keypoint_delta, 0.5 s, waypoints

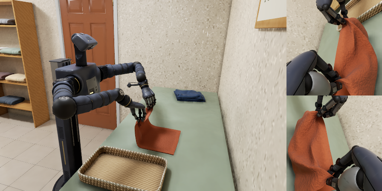R -11 516 1053, 25 97 -8, 78 -15 60, 2, tips 16 37 125, 22 54 127, 5 54 126, -12 47 122, -28 49 109. L 49 516 1248, 25 97 -8, -22 13 97, 0, tips 16 -37 125, 21 -51 126, 5 -51 125, -12 -47 122, -28 -49 109. Base. Camera 691, 1 33 95, 100 -2 0

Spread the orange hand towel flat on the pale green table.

R452565514467504514460509509t503535483i497479491m500489495r500501500l500501500 L451565514465505512465508512t503467484i498520490m500509495l500500500 B500500500
